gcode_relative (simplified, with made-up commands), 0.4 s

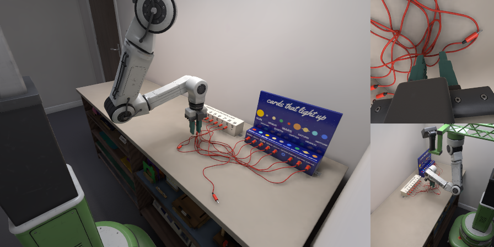R 530 28 80, 0 0 -100, -97 24 0, 25. Base. Camera -31 -548 576, 57 66 -50, 76 -65 0

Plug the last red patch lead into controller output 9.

G91 G1 X-25.9 Y7.1 Z0.0 A0.1 B-0.1 C-16.1 S24.8
